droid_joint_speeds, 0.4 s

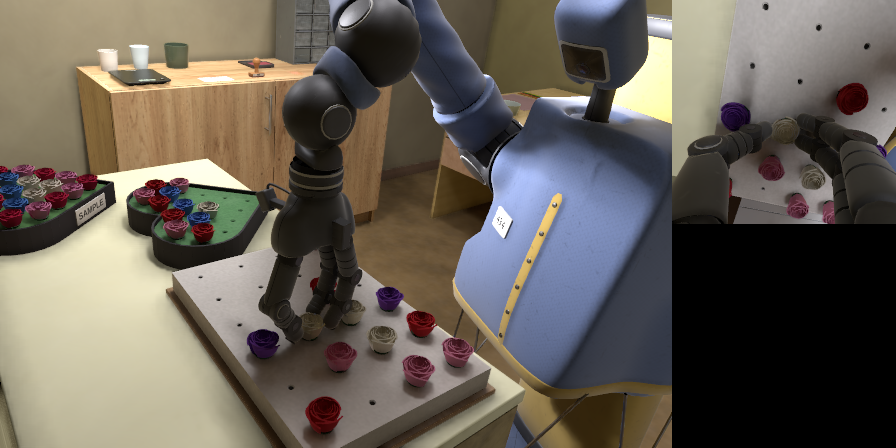R joints 138 1 -110 102 -60 43 -19, 600 202 849, -1 -1 -100, -84 -54 1, 29, tips 0 -26 176, 15 25 178, -15 26 178. Torso joints 305. Base. Camera 750 730 1256, -28 -85 -44, -96 28 8

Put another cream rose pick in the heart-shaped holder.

[0.09, 0.01, 0.02, -0.07, -0.06, 0.13, -0.08, 0.91, 0.000, 0.000, 0.000, 0.000, 0.000, 0.000, 0.000, 0.000, 0.000, 0.000, 0.000, 0.000, 0.000]
